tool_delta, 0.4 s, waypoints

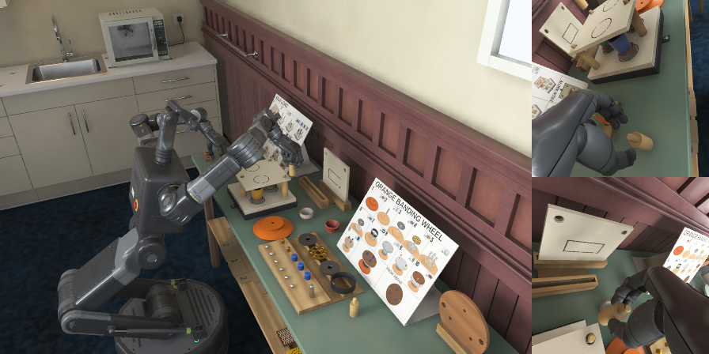R 67 915 1636, 0 100 0, 93 0 -36, 17, tips 15 32 124, 24 64 125, 5 64 124, -10 43 56, -22 42 51. L -275 1027 1924, 0 100 -1, -84 0 55, 36, tips 15 -21 125, 24 -73 125, 6 -72 126, -10 -40 66, -21 -39 60. Base. Camera 1120, -2 51 86, 100 4 0

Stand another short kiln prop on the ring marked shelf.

R502465498501500500485t501514495i498492497m501494498r500501500l501500500 L500500500500500500501t500500500i500500500r500500499l500500500 B500500500
